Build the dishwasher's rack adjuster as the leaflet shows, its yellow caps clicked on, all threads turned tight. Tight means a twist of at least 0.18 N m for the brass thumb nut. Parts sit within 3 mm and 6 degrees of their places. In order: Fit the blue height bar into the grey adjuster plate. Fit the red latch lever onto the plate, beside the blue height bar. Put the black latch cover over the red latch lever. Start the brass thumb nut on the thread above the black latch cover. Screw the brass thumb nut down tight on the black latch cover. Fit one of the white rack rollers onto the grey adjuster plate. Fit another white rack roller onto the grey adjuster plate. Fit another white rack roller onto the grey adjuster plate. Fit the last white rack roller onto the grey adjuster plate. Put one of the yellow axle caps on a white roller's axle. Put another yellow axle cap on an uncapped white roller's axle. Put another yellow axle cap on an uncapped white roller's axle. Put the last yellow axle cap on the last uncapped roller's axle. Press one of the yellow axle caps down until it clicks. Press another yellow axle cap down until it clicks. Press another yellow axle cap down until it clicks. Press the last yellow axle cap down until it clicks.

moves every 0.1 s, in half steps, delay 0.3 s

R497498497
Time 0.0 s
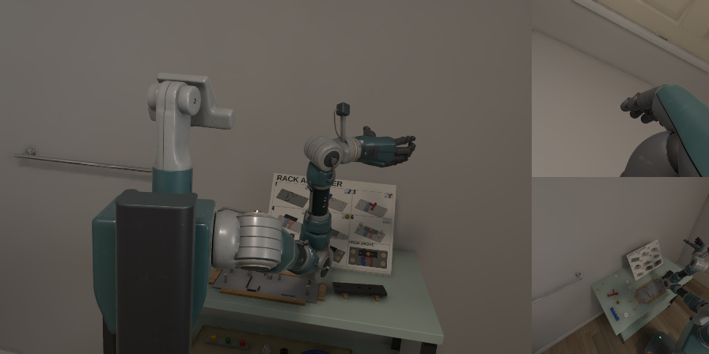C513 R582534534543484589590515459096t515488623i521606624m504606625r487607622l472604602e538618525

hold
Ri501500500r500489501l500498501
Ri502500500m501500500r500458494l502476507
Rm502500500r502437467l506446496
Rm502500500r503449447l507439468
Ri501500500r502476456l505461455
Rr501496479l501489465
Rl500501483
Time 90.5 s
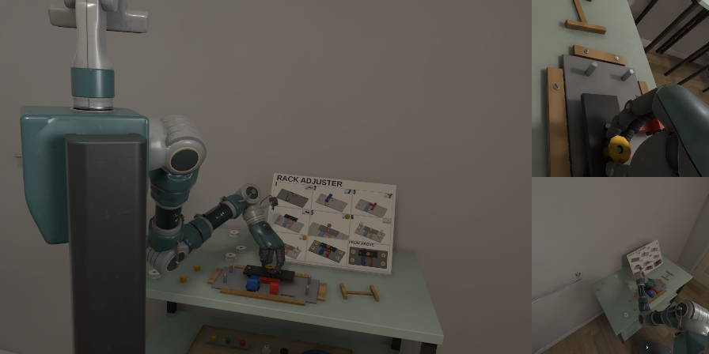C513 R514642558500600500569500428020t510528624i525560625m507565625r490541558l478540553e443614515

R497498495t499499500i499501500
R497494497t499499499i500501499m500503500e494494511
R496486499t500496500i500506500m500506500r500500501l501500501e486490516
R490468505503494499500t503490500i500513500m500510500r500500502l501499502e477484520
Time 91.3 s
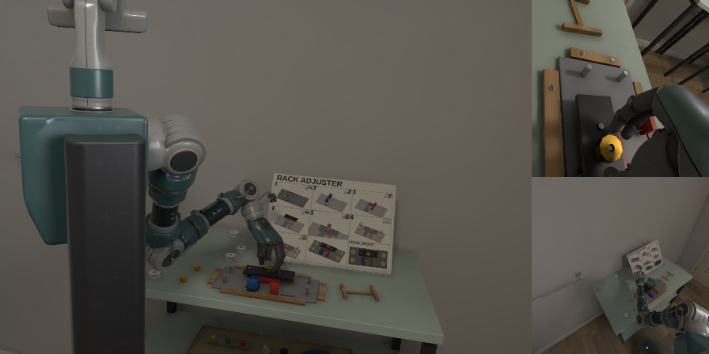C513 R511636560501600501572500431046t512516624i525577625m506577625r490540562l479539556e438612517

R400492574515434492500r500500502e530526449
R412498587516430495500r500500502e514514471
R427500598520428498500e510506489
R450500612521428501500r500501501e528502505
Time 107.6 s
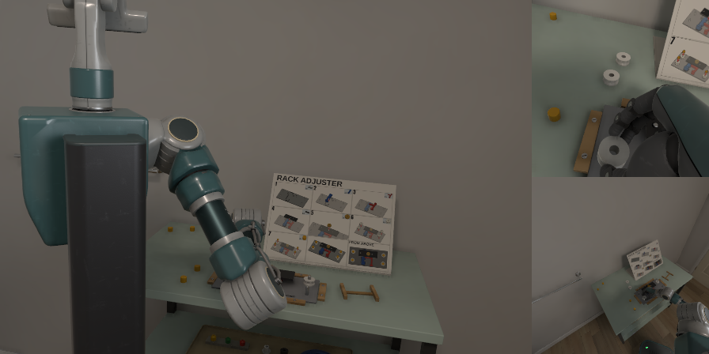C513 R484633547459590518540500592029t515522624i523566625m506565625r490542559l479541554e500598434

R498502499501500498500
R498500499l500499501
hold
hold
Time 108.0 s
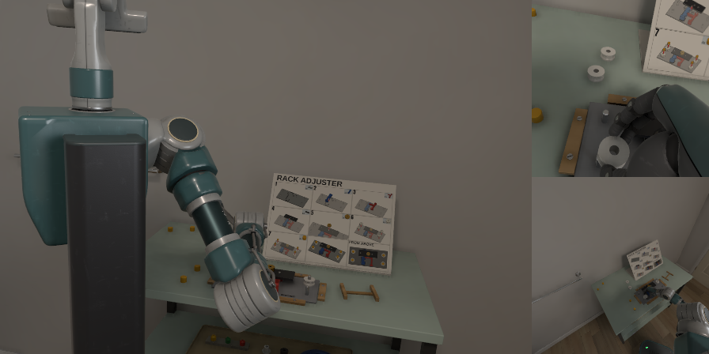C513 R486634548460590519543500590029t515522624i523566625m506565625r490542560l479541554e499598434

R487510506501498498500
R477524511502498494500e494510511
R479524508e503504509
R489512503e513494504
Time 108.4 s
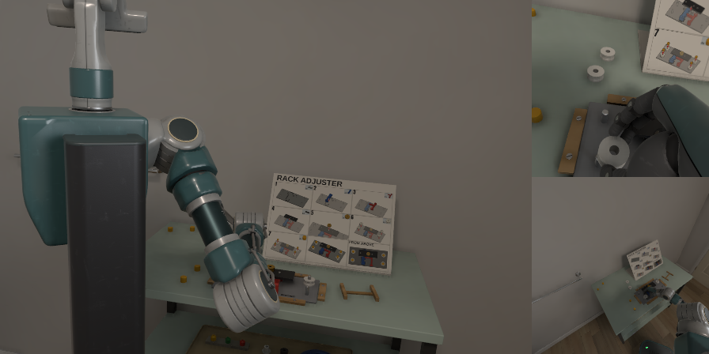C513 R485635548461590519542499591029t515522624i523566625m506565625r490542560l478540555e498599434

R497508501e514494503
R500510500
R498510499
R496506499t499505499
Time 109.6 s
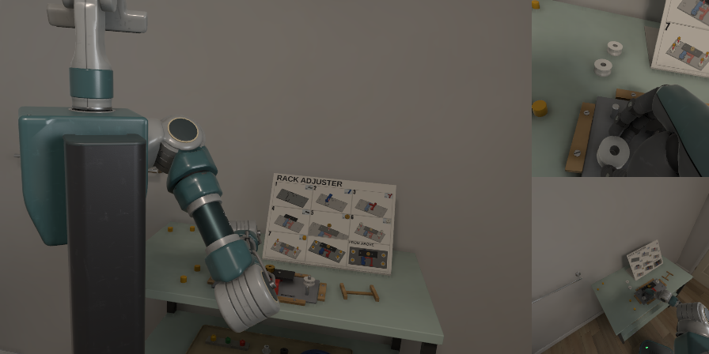C513 R483640549463591519542498591029t514522624i523566625m506565625r490542560l478540555e499599435

R498498499t500498500i500502500m500502500
R497490501t500498500i500503500m500503500
R498466506500502500500t500496500i500505500m500505500
R501444515501510503500t500491500i500512500m500513500r500500502l500500502e510502514
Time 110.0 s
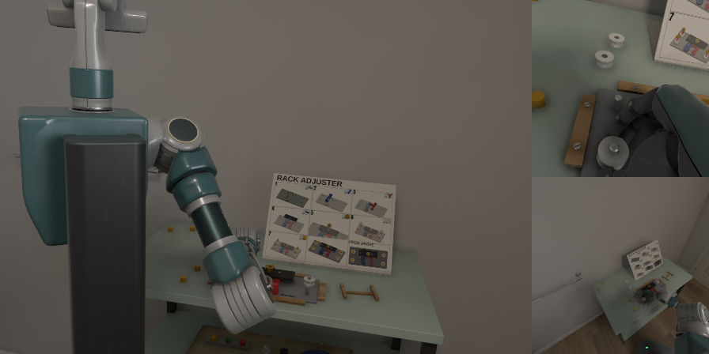C513 R483645549463591519542498591031t514520624i523567625m506566625r490542560l478540555e497600435

R505436548505530510500t501488500i500515500m500516500e510518539
R508444583509550518500t501492500l500500503e508536572
R510464611513564517500t501497500r500500502e470566602
R510484623511572512500r500500502e442580624
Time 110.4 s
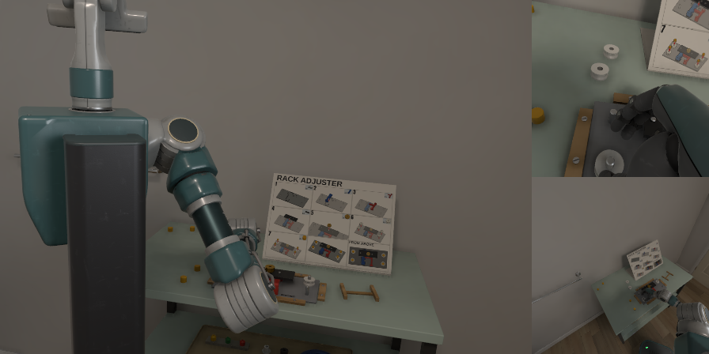C513 R483637551462590522547498588047t514514624i523576626m506575626r490542561l478540556e498600436

R506496628503574503500t500501500r500500502l501500501e415580653
R506500628495574496500e401564678
R505508624487570494500r500499501e400540688
R504518615481562494500r500499501l500499501e414510678
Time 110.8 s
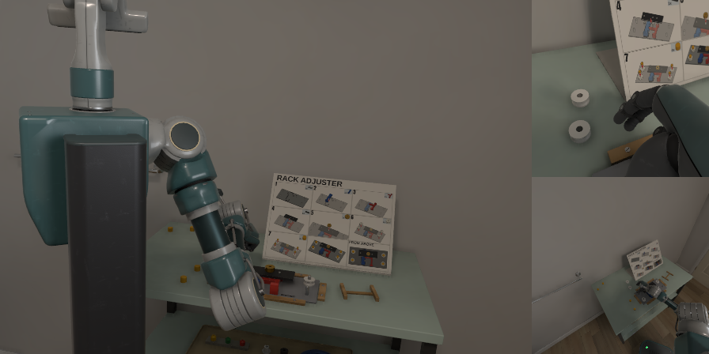C513 R487631575469584545581499558061t515509624i523584625m506584626r490542564l478540558e494612455

R503528587485542495500e442492630
R499532554491524497500r500499501e467488575
R499524521
R499508504
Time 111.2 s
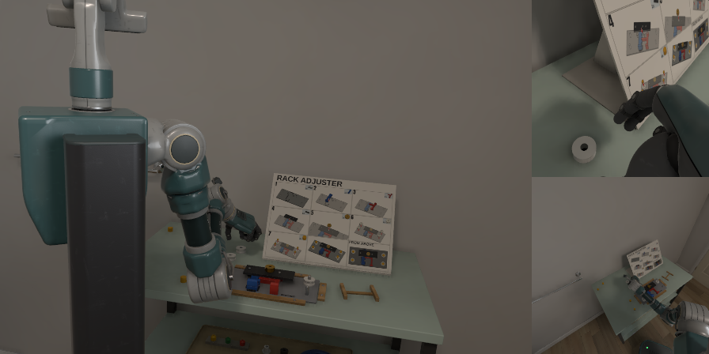C513 R490635602494589545599500513060t515509624i523584625m506584626r490541565l478539559e473620498

hold
hold
hold
hold
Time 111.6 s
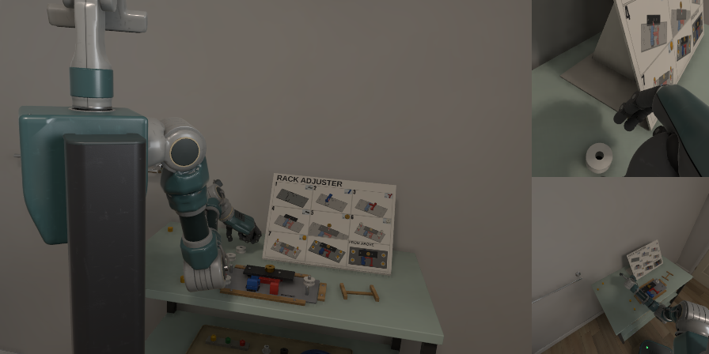C513 R490639605497590543600500508060t515509624i523584625m506584626r490540566l478539560e471619501

hold
R499498496
hold
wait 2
R499514504t500505500i500495500m500495500
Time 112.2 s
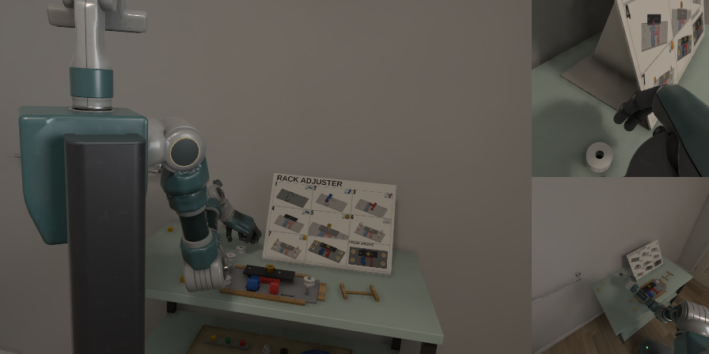C513 R490639604496590543600500509060t515509624i523584625m506584626r490540566l478539560e471619501

R499528508
R498536512t500505500i500495500m500495500
R497534514t500504500i500495500m500495500
R499526510t500504500i500495500m500495500
R498516506t500504500i500495500m500494500
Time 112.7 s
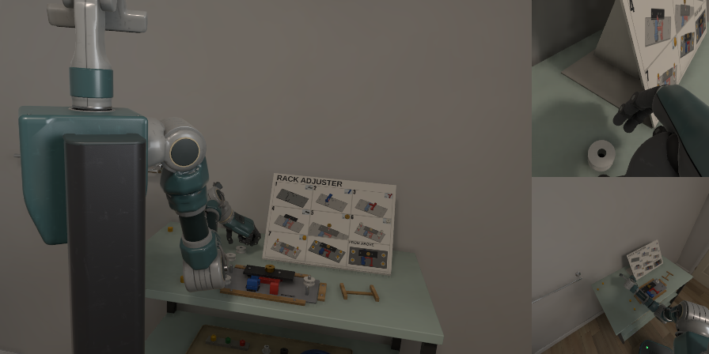C513 R490642606496590543600500509054t515513624i523581625m506581626r490540566l478539560e471619502

R499508502t500504500i500495500m500494500
Rt500504500i500495500m500494500
Rt500504500i500495500m500494500
Rt500504500i500495500m500494500
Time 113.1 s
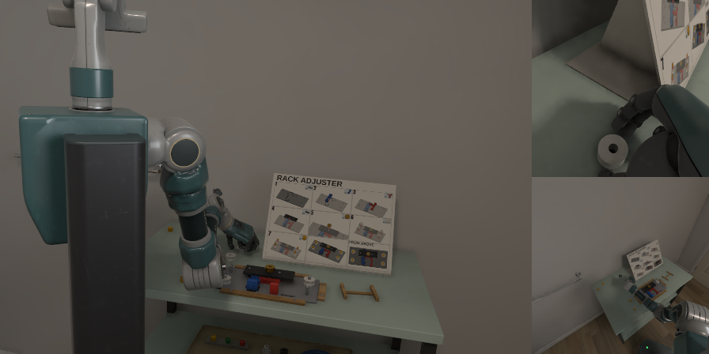C513 R490648608496590543600500509043t515517624i523575625m506575626r490540566l478539560e470619503

Rt500505500i500495500m500494500
Rt500505500i500495500m500494500
Rt499500500i500495500m500500499
Rt500504499i500498499m500497498
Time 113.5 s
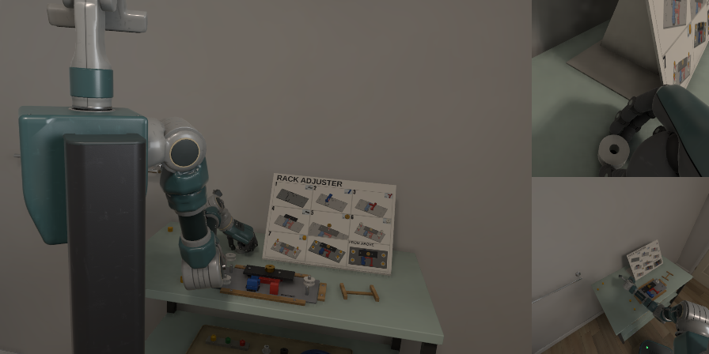C513 R490648609496590543600500509032t515522625i523569625m506568626r490540566l478539560e470619503

R499494497t500508498i500498499m500496498r500500498l501501498
R500468494t501509498i500499499r500500497
R506440487500502500500i500498499l501500497
R527428456500510500500t500506499r500500497l500500498e519502487
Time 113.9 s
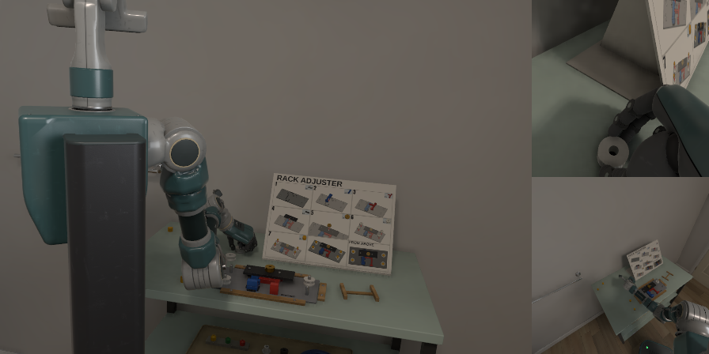C513 R490648609496590543600500509030t515521625i524565626m506566625r490540566l478539560e470619503

R551432422500516500500t500505499l500500498
R566454396500520500500i499497500r500501498l500501498
R574474385500522500500
R575490382500524500500t501507499r500501499e524508415
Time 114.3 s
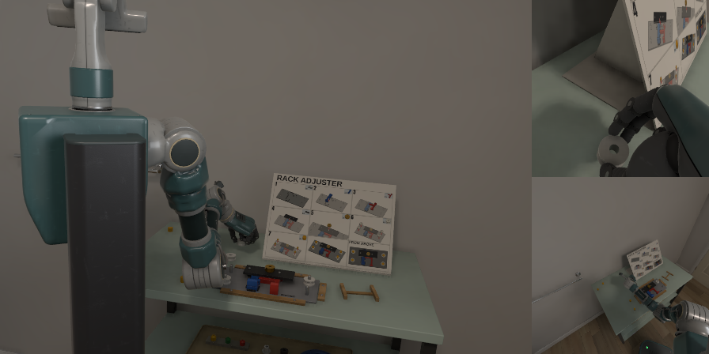C513 R493637603498590543600500504028t515523624i524566625m507566625r490540562l479539556e473620500

R577496382500524500500r500501498l500500499e551496409
R577500382500524500500e550490407
R577498382500524500500i500497499e530490409
R575500382500524500500t500506499e510490413
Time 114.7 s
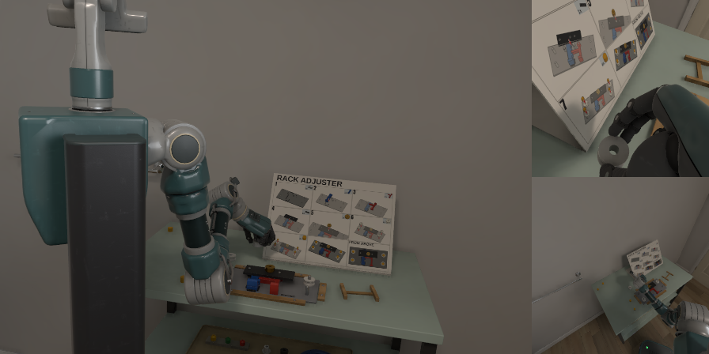C513 R506631583504590544600500491029t515523624i524566626m507566625r490541561l479540555e475621487

R574498384498524499500m500497499e502488417
R573502389498524499500r500500501e501486422
R568506398500522500500e497484432
R556514421500518500500l500500501e496488448
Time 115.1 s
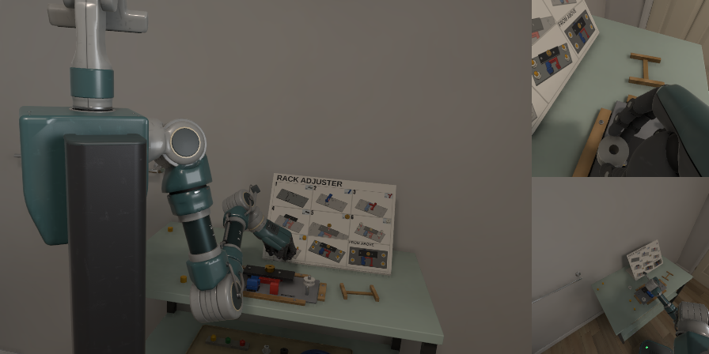C513 R522631558511590543597500474028t516523624i524566625m507566625r490542559l478540554e482619467

R540518450500512500500
R520514477498506499500
R504504493
hold
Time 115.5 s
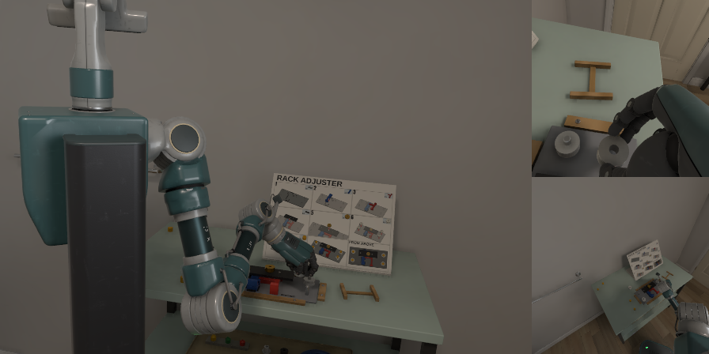C513 R536632537517590541592500460028t516523624i524566625m507566625r490542560l478540554e481616453

hold
hold
hold
R497500501
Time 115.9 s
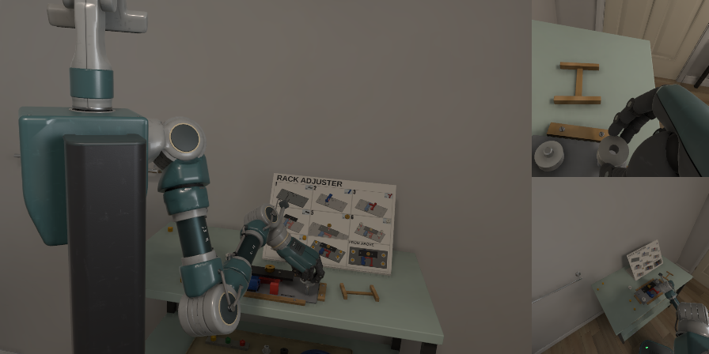C513 R539634534519590539591500458028t516523624i524566625m507566625r490542560l478540555e480616451

R497500503
hold
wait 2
R508514509495500496500
R513528517492498493500
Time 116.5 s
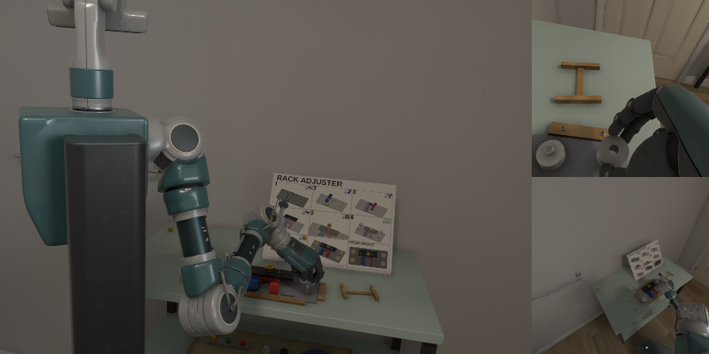C513 R539634535519590539591500458028t516523624i524566625m507566625r490542560l478540555e480616451

R510526516493498496500
R502514507
R498506499
R499508497
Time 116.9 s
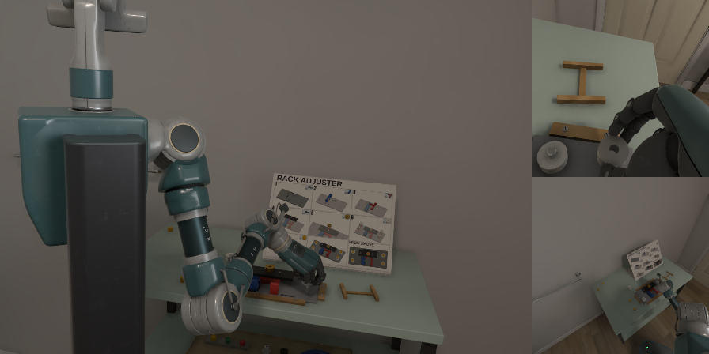C513 R541638537521591536591496459028t516523624i524566625m507566625r490542560l478540555e482617454

R499508497
R498508499
R498506499498500499500
hold
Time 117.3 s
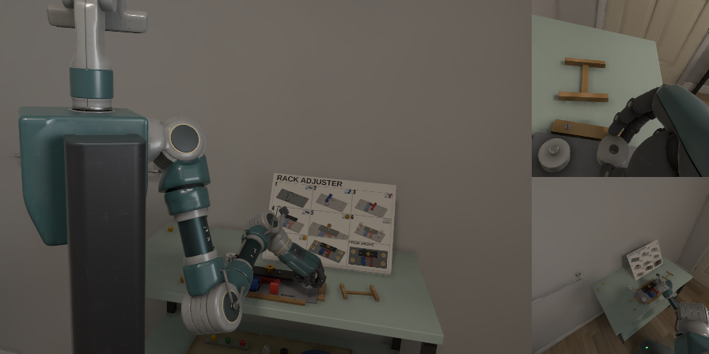C513 R541639537521591536591496459028t516523624i524566625m507566625r490542560l478540555e481617454

Rt500507499i499496499l501500499
Rr500500499
R497504497
hold
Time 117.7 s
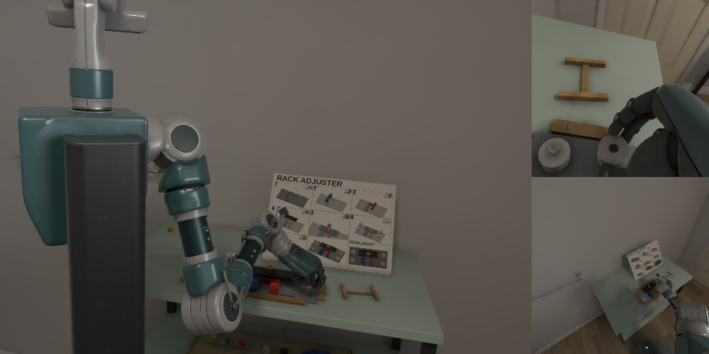C513 R541640537521591535591495459028t516523624i524566625m507566625r490542560l478540555e481617454

R497504495
R497506495
R497508497
R497508497
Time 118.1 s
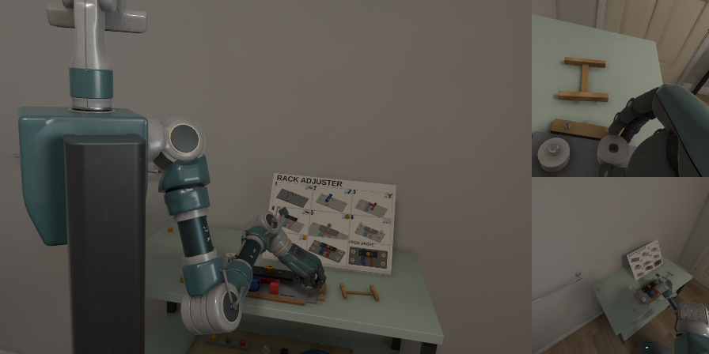C513 R541640537521591535591495459028t517523624i524566625m507566625r490542559l479540554e481617454

hold
hold
Rt498507499
R496506499
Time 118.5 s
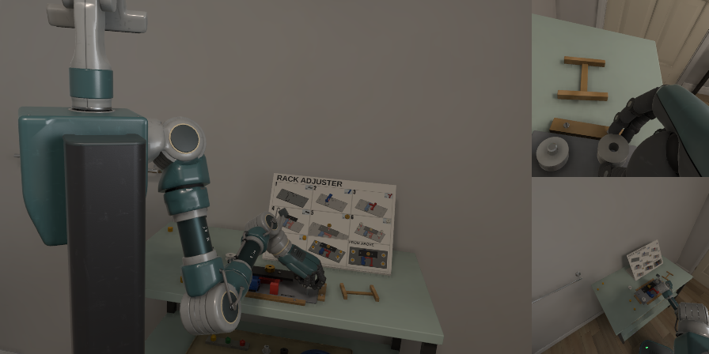C513 R541640537521591535591495459028t517523624i524566625m507565625r490542559l479540554e481617453

R496508499
R496510499
hold
Rt500506499i499497499m500498500
hold
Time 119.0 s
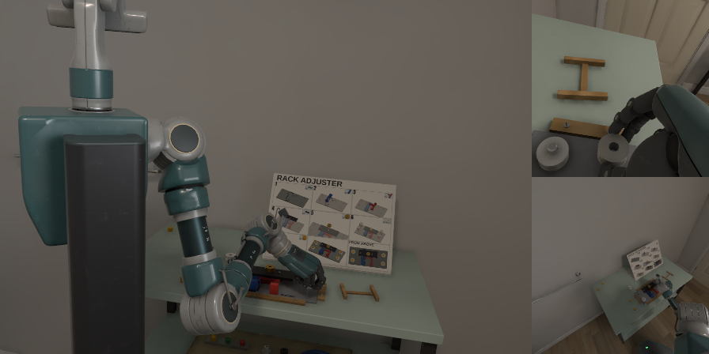C513 R541641537521591535591495459028t516523624i524566625m507565625r490542559l479540554e481617453

Rr499500501
R498500499501500498500l500500501e506496496
R496508499504500493500e505492485
R496516499508498490500e504490476
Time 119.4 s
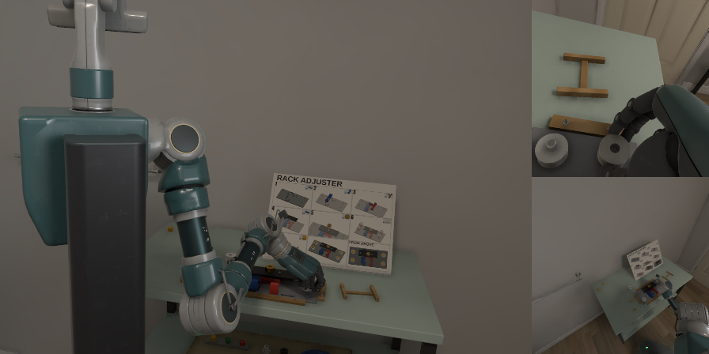C513 R541642537521591535591495459029t515523624i523566625m507566626r490542559l479540554e480617453

R495520496506498494500e507492479
R496520499e513492487
R498512499e511496497
hold
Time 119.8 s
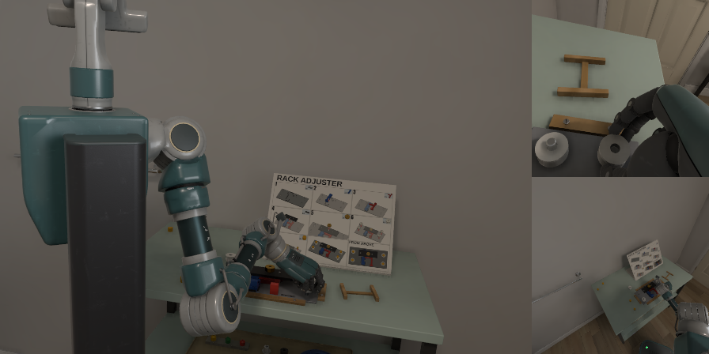C513 R541643537524589538591492459029t515523624i523566625m507566626r490541560l479540555e481615450

R498500499
hold
Rt502506499
hold
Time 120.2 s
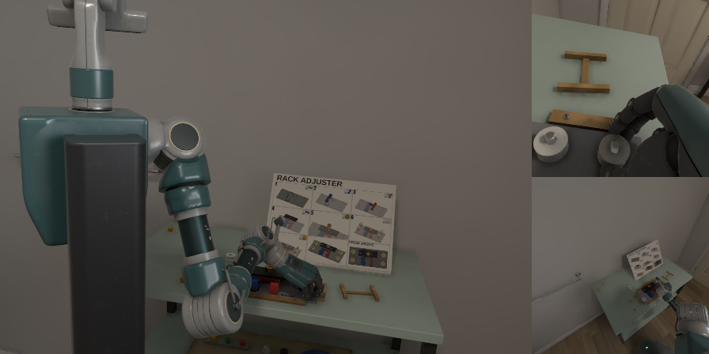C513 R541646537525589539591492459029t515523624i523566625m507566626r490541560l478540555e482614449

Rt501503500i500498500m500499500
R498502499t499500500i500499500m500501500e513494498
Rt499499500i500501500e520490496
R498504499t499499500i500502500m500502500e523488495
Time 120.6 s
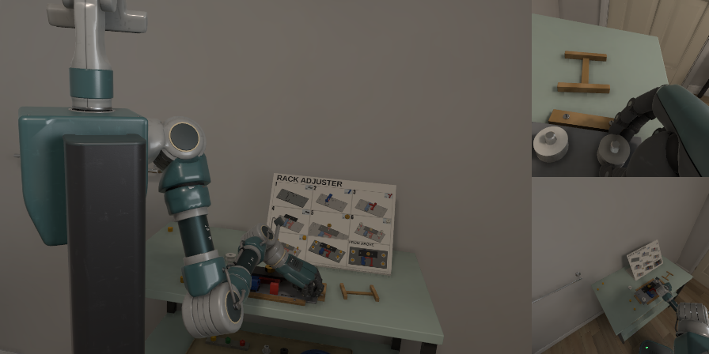C513 R541646537525589539591492459029t516523625i523566625m507566626r490541560l478540555e482615449

R498502499t499498500i500503500m500503500e522490497
R498496499t499497500i500503500m500504500e525490496
R497482501t499491500i500509500m500513500r500500502l500500502e537482496
R495458503503498499500t499485499i500514500m500516500e557468494
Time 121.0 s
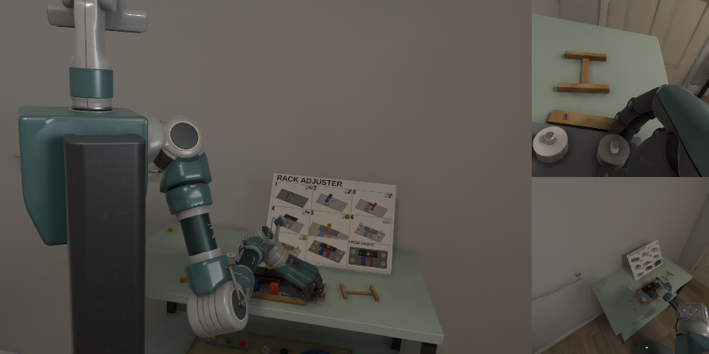C513 R541646537525589539591492459031t516521625i524568625m507567625r490541560l478540555e486612447

R480442515507488498500t500490500e571456490
R455436535513474498500t500496500i500507500r500500502l500500502e554464490
R431448557518462497500i500503500e528480492
R415468571524454497500r500500502e512490496
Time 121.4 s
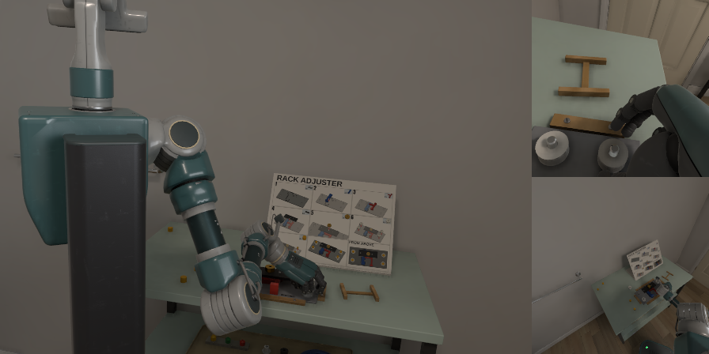C513 R541642537525589539591492460049t515513625i524577626m507578626r490541562l478540556e493609446

R409488577521448501500l501500501e512492502
R408496579516446503500e520494515
R408498581507448504500r500499501e534494539
R409500584499448504500l500499501e547492562
